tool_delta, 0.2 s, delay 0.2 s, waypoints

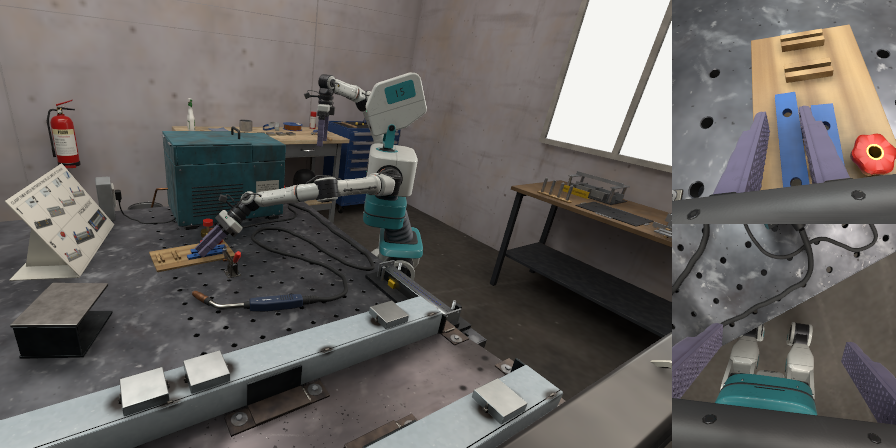R -32 336 1769, 0 100 0, 12 0 99, 128. L -437 684 1252, -62 67 -42, -55 0 83, 33. Base. Camera 719, 4 39 92, 100 -10 0

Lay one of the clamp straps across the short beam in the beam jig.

R500499500 L493500506500499500500 B500500500
